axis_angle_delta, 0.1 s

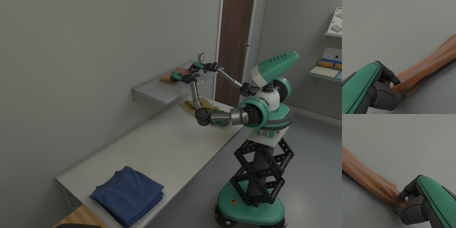R 737 -126 375, 66 6 -75, 74 7 66, 0, tips 16 42 123, 16 60 126, 7 45 62, -10 43 56, -22 42 51. L 735 118 379, 66 -7 -74, -74 8 -67, 0, tips 18 -42 123, 17 -61 126, 7 -45 63, -10 -43 56, -22 -42 51. Base. Camera -398 1482 1170, 55 -65 -53, -77 -64 -2

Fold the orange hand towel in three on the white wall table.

right position: 0.2 -0.1 0.0; rotation: 0.25 -0.14 -0.96 0.3; thumb: 0.2 2.1 -1.1; index: 0.6 -2.8 -1.3; middle: 0.0 0.0 0.1; ring: -0.1 0.0 0.0; little: 0.0 0.0 0.0
left position: 0.3 0.0 -0.2; rotation: -0.97 0.19 0.17 0.2; thumb: 0.0 -2.2 -1.0; index: 0.4 2.8 -1.3; middle: 0.0 0.0 0.1; ring: -0.1 0.0 0.0; little: 0.1 0.0 0.0
base: 0.0 0.0 0.0
